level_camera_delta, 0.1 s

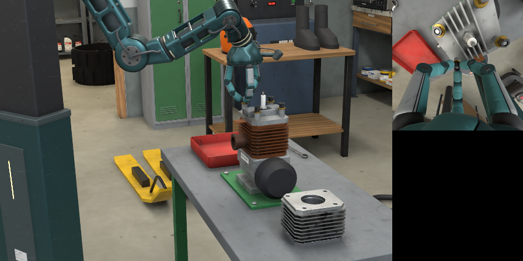R 123 404 1599, 0 100 0, -71 0 -70, 14, tips 0 -16 151, 12 7 151, -13 7 151. Base. Camera 664, -1 30 95, 100 3 0

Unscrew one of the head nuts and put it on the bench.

R501500501500550500496t500502499i496498498m503498499 B500500500
